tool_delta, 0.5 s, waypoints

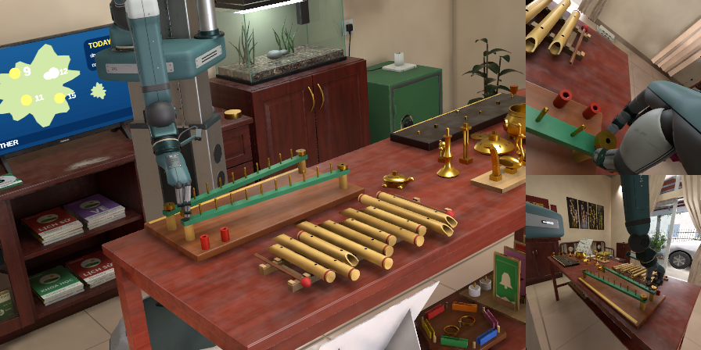R -248 674 1578, 0 100 0, 25 0 -97, 11, tips 15 29 124, 15 65 125, 7 45 63. Base. Camera 1551, -4 36 93, 100 10 0

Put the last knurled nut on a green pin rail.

R500500504500500500501t500497500i500502500m500500503 B500500500
